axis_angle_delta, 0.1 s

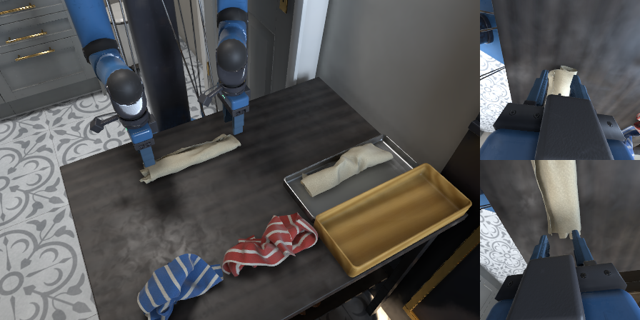R 418 -214 65, 0 0 -100, 100 0 0, 45. L 421 42 66, -1 0 -100, 100 0 -1, 45. Base. Camera 1106 -290 790, -58 30 -76, 46 89 -1

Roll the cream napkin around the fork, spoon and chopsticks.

right position: 0.1 -0.1 0.2; rotation: -0.34 0.90 0.25 0.1
left position: 0.1 0.2 0.1; rotation: 0.93 -0.35 0.08 0.2
base: 0.0 0.0 0.0
